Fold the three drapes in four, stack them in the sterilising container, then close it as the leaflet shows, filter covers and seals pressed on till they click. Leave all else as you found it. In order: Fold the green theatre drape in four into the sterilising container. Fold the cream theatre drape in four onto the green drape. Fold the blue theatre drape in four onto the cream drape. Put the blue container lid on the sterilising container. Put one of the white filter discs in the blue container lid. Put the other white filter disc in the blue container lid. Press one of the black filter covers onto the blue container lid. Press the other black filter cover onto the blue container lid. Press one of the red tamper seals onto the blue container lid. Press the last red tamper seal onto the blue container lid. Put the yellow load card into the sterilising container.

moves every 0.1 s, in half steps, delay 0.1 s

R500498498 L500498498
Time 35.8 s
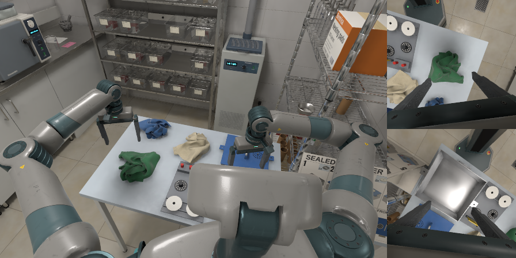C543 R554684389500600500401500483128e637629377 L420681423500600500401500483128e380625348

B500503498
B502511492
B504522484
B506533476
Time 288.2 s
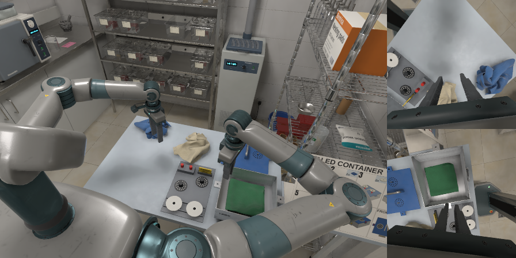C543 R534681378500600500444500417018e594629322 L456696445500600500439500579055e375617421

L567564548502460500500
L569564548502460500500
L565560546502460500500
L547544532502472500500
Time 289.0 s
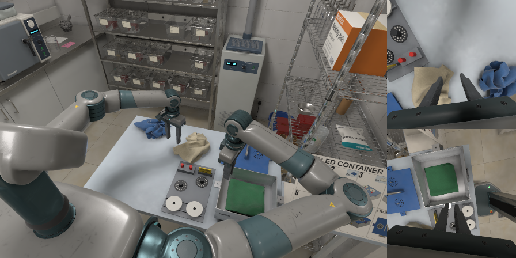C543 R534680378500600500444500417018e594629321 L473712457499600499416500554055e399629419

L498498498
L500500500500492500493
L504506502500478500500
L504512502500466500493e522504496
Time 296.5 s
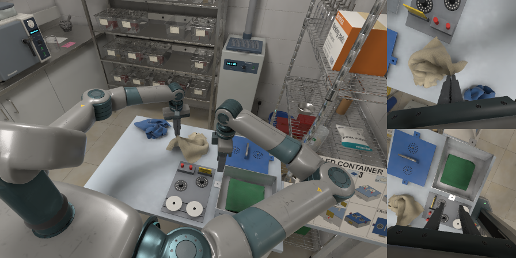C543 R526676387500600500496500400045e589627333 L478705463500600500404500473002e406626418

R472488523500456500500e481482534 L496416500
R472488523502456500500e479484534 L496414498
R472490525502456500500e479494534 L498412496
R472490525502454500500 L498412496
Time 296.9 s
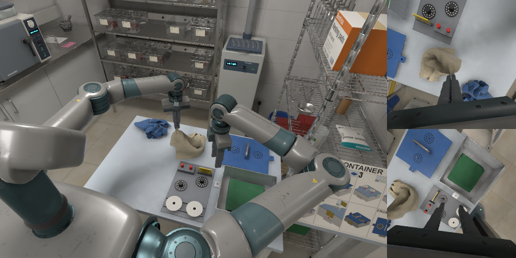C543 R523674391500600500518500402045e587623337 L478694464500600501404500474002e405619418

R472490523500454500500 L498412496
R470488523500454500500 L498414496
R470488523500456500500 L498412498
R470488523502456500500 L498414498
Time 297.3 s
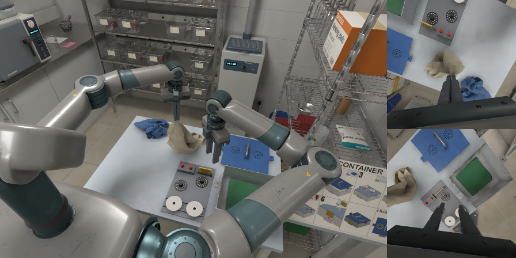C543 R518673395500600500545500411045e583623343 L478679464500600500404500474002e405612417

R472490523502456500500e479484530 L496412498e519454488
R472490523502456500500e479472528 L496414496e519454488
R472490523500456500500e477472528 L496412496e519454486
R472488523502456500500 L496414496e523458486
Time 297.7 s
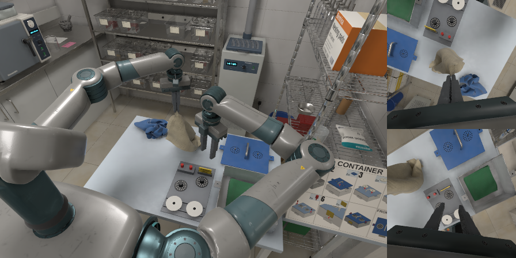C543 R515672399500600500563500422045e580621347 L478667464500600500404500474002e407604416

R472494521508458497500 L491420495
R474498519516460496500 L489430491
R475502516522462494500 L487436489
R475502516524462494500 L485438487
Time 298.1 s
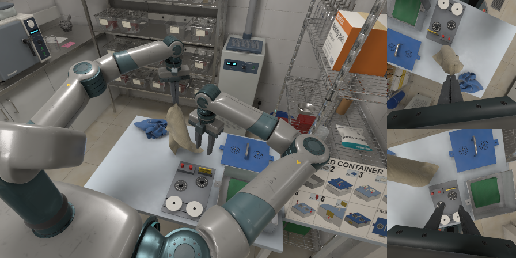C543 R510671403500600505581502441045e577618350 L477653463500600500404500474002e407597414

R475502516525462494500 L483438488
R473504515526462495500 L483438488
R473504515526462495500 L483438490
R473504515526462495500 L483438490
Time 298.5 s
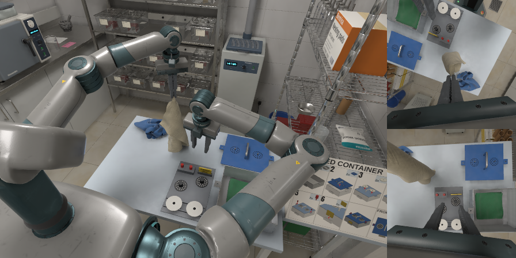C543 R506672406501598518591506460045e577619351 L475644462500600501403500474002e406592414

R473502515526464495500 L483440488
R473502515526464495500 L483440488
R473502515525464494500 L483438488e507468485
R473502515525462494500 L483440488e509468485
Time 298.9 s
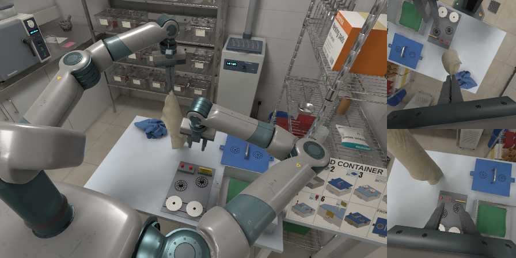C543 R503672408498595532598508481045e578621350 L473634460500600500404500474002e405588412

R471502515525462494500 L483438488e511468485
R471502513524462496500 L485440487e511472485
R471502513524462496500 L485438487e513472485
R471502513526464495500 L485440487e515474485
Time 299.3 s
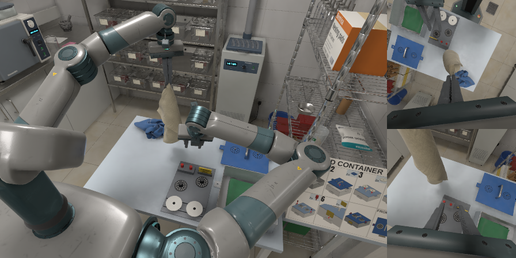C543 R499673411494590544600506502045e579624348 L471625459500600500404500474002e405582410

R471502513526464495500 L483440488e515474485
R469502511526464495500 L481442486e509474485
R464504505526466501500 L462456478500498500500e472478499
R458508502529470509500 L443472467e430476505
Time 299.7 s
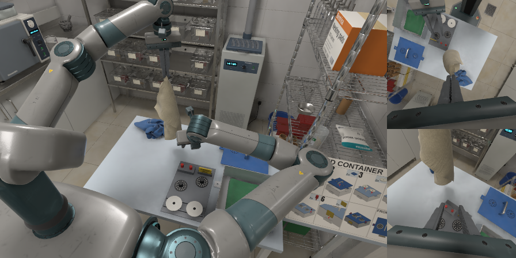C543 R495674413487584553598502520045e581627345 L469617457500600500403500474002e405577408

R451510497530472517500 L424488459500496500500e398476508
R447510493530474519500 L415494454498496500500e392480506
R447508491532474519500 L415496452498496500500e396486504
R449508491532474519500 L417496452498496500500e399482496
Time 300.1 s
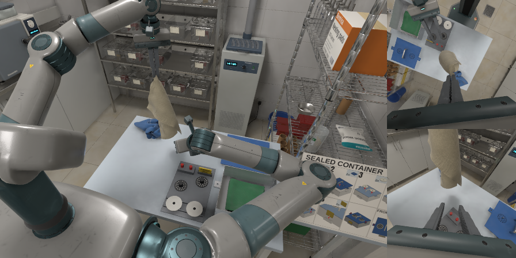C543 R487676413471572563592505538045e584635340 L458613451500600501404500472002e391572408

R451510491532474521500 L417496454498496500500e402476487
R453510491530474521500 L417496454498496500500e406480485
R451508489530472521500 L417496454498496500500e408488487
R450508487530472519500 L417498452498496500500e410496487
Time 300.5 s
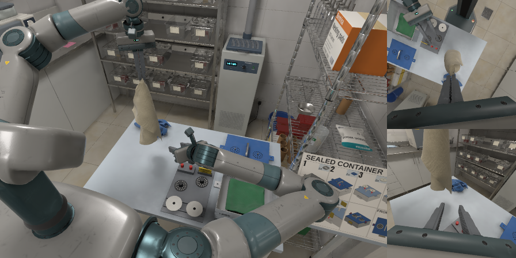C543 R479677412454557568585507552045e587645332 L445613444500600501405500470002e374569407

R450508487532474519500 L417496452498496500500
R450510487530474519500 L417496454498496500500
R452508487532474519500 L417496454498496500500
R452508487530474521500 L417496454498496500500
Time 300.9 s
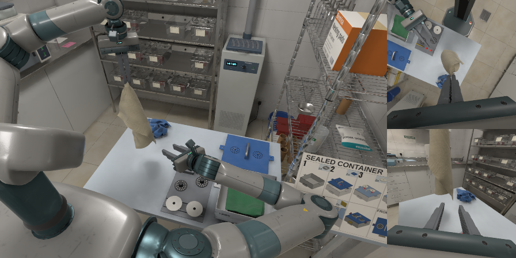C543 R472679410439540568576506565045e588654325 L432613437500600501405500468002e359568404

R454508484530474521500 L417496454498496500500
R456508484530476519500 L421496455498496500500
R469506487521482514500 L443496467
R481502492
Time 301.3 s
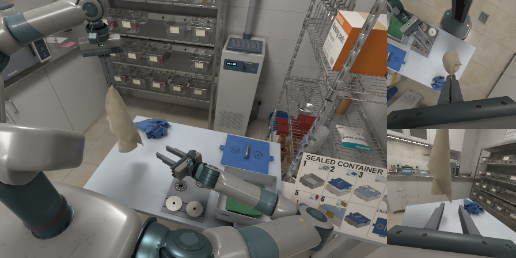C543 R466680409427523565567503574045e586664320 L421612431500600500406501466002e345569401

L487498491
hold
hold
hold
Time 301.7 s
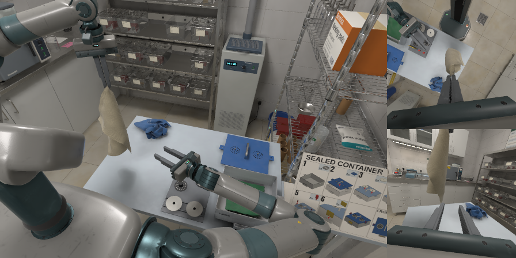C543 R463681408424517562563501577045e585667319 L417612429500600500406500466002e341570400

hold
hold
L499498494
hold
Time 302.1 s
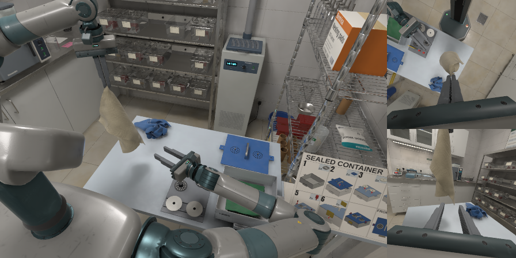C543 R463681408424517562563501577045e585667319 L417612429500600500406500466002e341569399

hold
hold
hold
hold
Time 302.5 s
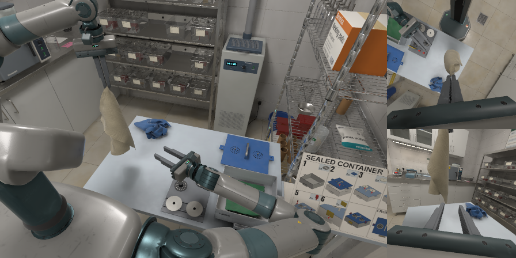C543 R463681408424517562563501577045e585667319 L417612428500600500406500466002e341569399

hold
hold
hold
hold
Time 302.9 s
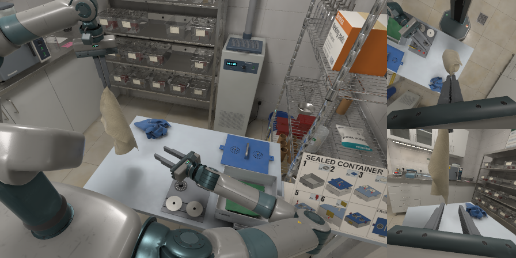C543 R463681408424517562563501577045e585667319 L417612429500600500406500466002e341569399

hold
hold
hold
hold
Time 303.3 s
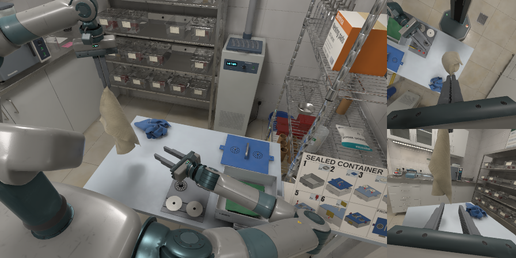C543 R463681408424517562563501577045e585667319 L417612429500600500406500466002e341569399

hold
hold
hold
hold
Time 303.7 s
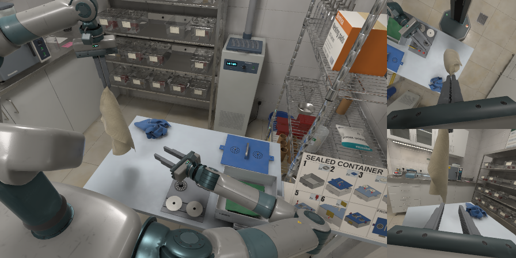C543 R463681408424517562563501577045e585667319 L417612429500600500406500466002e341569399

hold
hold
hold
hold
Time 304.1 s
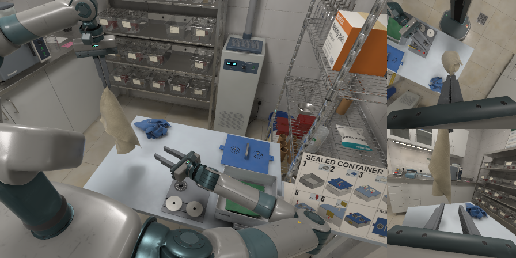C543 R463681408424517562563501577045e585667319 L417612429500600500406500466002e341569399

hold
hold
hold
hold
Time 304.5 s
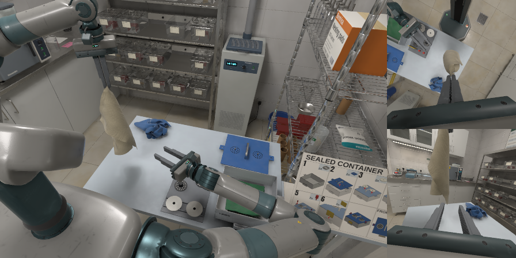C543 R463681408424517562563501577045e585667319 L417612429500600500406500466002e341569399

hold
hold
hold
hold
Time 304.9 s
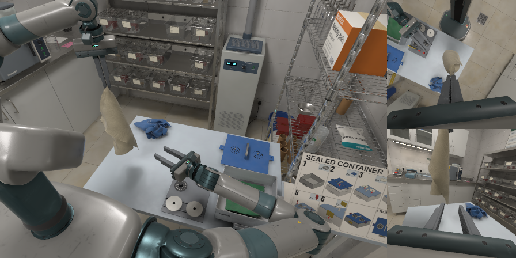C543 R463681408424517562563501577045e585667319 L417612429500600500406500466002e341569399

hold
hold
hold
hold
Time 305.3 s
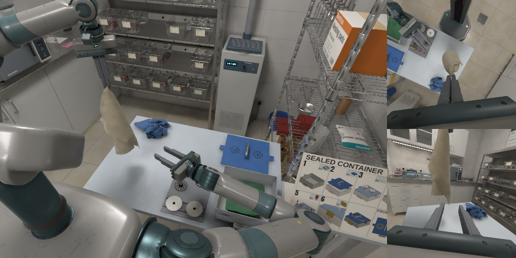C543 R463681408424517562563501577045e585667319 L417612429500600500406500466002e341569399

hold
hold
hold
hold
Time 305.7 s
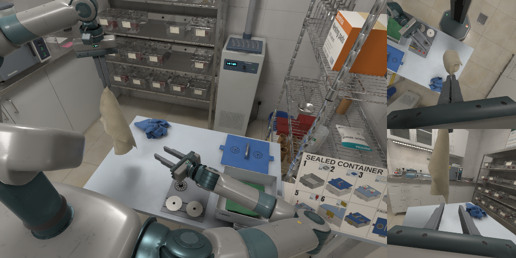C543 R463681408424517562563501577045e585667319 L417612429500600500406500466002e341569399

hold
hold
hold
hold
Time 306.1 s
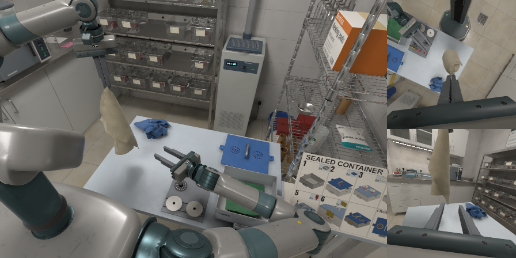C543 R463681408424517562563501577045e585667319 L417612429500600500406500466002e341569399

hold
R486496499506506503493 L500486498
R474494503511514507500 L500476498502498500500
R462492506515520511500 L500466496e511476489
R463488508515524513500 L498462496e511468485
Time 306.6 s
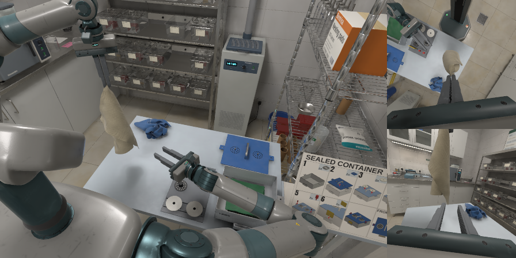C543 R462681408425515564565500576038e583672318 L417611429500600500406500465002e341569399

R463488508517526514500 L498460496e512464483
R463488508517526514500 L498462498e514466483
R463490508517526514500 L500462498e514468483
R465488507515526513500 L500462498e514468483
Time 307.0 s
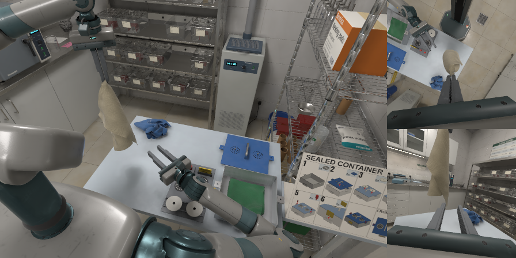C543 R456679409432506573573499568038e570692313 L417606428500600500406500465002e343564396

R465488507515526513500 L500462498e516468482
R464490505515526513500 L500462496e514470483
R465492507517524512500 L498466496
R469494511519524510500 L500466496
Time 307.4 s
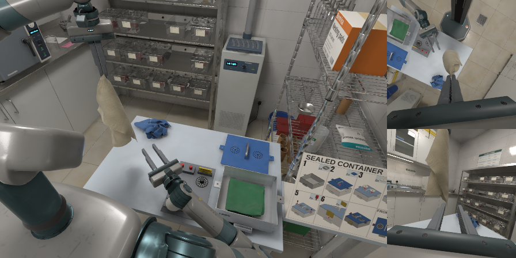C543 R450678411443495582582499558038e551710307 L417600429500600500406500465002e344558393

R471494513519524510500 L500470498
R471496513519524508500 L500472498
R473496511519524508500 L500472498e515484492
R473496511519524508500 L500470496e515478487
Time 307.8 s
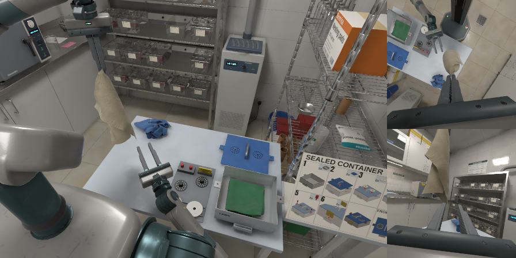C543 R445677413456482588589499545038e529723298 L417595429500600500406500465002e346556392

R473496511519522508500 L500470496e517474484
R473496511519522508500 L502470496e517474484
R473496511519522508500 L502470498
R475498508517522508500 L502472498
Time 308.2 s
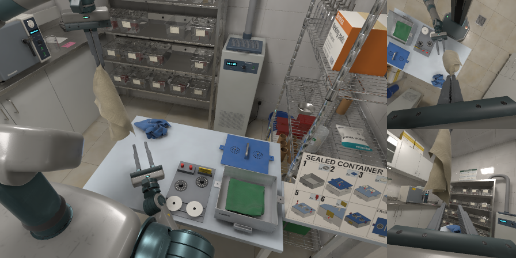C543 R441676415466472590594498535038e503729288 L417591428500600500406500465002e347552389

R480500506513516505500 L500480498
hold
hold
L506496495
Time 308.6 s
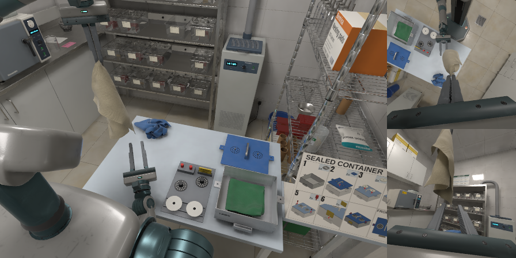C543 R436676417477463590597499524038e475728279 L416587429500600500406501465002e349551388

hold
L504496496
hold
hold
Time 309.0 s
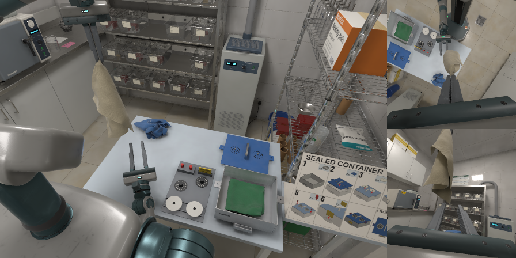C543 R437676417478462590597499524038e474728278 L417587429500600500406500465002e349550388

R502498496
R504498496
hold
hold
